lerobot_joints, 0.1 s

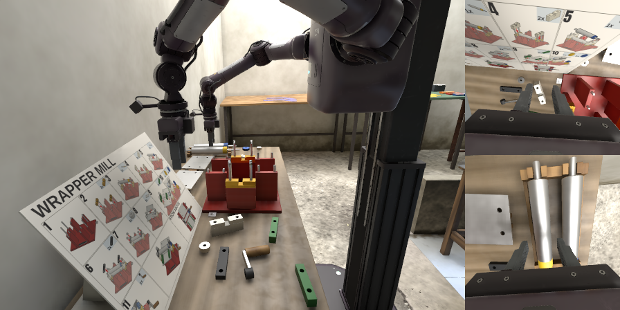R joints 91 54 -122 67 -62 12 104, 524 -453 70, 0 0 -100, 2 -100 0, 52. L joints 114 35 -121 100 -70 16 -27, 499 175 211, 1 0 -100, 0 -100 0, 35. Torso joints 749. Base. Camera 306 763 440, 9 -94 -34, -100 -8 -4
{"right_j1.pos": 91.4, "right_j2.pos": 53.9, "right_j3.pos": -121.9, "right_j4.pos": 66.7, "right_j5.pos": -61.5, "right_j6.pos": 12.3, "right_j7.pos": 104.4, "right_grip.pos": 47, "left_j1.pos": 113.7, "left_j2.pos": 34.9, "left_j3.pos": -121.3, "left_j4.pos": 99.8, "left_j5.pos": -69.5, "left_j6.pos": 15.6, "left_j7.pos": -27.4, "left_grip.pos": 32, "t1.pos": 748.8, "forward.pos": 0.0, "left.pos": 0.0, "turn_left.pos": 0.0}

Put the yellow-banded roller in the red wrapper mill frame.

{"right_j1.pos": 90.8, "right_j2.pos": 53.8, "right_j3.pos": -121.8, "right_j4.pos": 66.4, "right_j5.pos": -61.1, "right_j6.pos": 12.3, "right_j7.pos": 104.3, "right_grip.pos": 47, "left_j1.pos": 113.7, "left_j2.pos": 34.8, "left_j3.pos": -121.3, "left_j4.pos": 99.8, "left_j5.pos": -69.5, "left_j6.pos": 15.6, "left_j7.pos": -27.4, "left_grip.pos": 32, "t1.pos": 748.8, "forward.pos": 0.0, "left.pos": 0.0, "turn_left.pos": 0.0}
